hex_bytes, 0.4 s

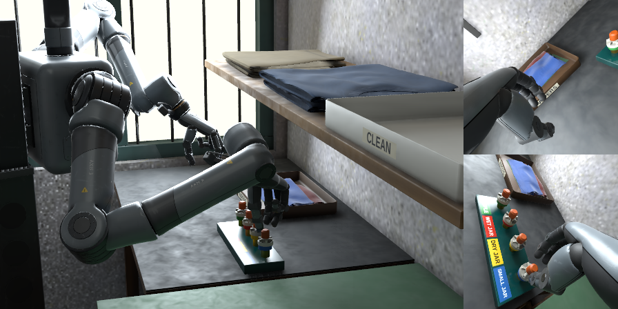R 65 531 1440, 0 100 -1, 56 1 83, 26, tips 17 26 124, 25 68 125, 6 68 125, -13 40 67. L -84 502 1843, -1 100 -1, -100 -1 -5, 40, tips 17 -18 123, 26 -75 124, 6 -74 124, -13 -40 66. Base. Camera 633, 0 26 97, 100 1 0

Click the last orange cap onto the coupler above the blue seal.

7FD803829800800800B76800800800800800800800800800800800800800800800800800800959800800800800800800800800800800800800800800800
